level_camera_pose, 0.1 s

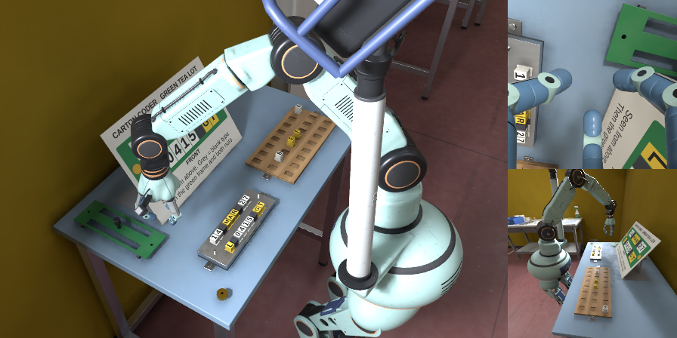R -220 909 753, 0 100 1, -69 -1 72, 41, tips 0 -29 147, 24 14 146, -25 14 147. Base. Camera 1049, 0 71 71, 100 0 0
R445727438500600501431499572041t500500500i500500500m500500500 B500500500

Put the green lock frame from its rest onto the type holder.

R434728440500600501436500577041
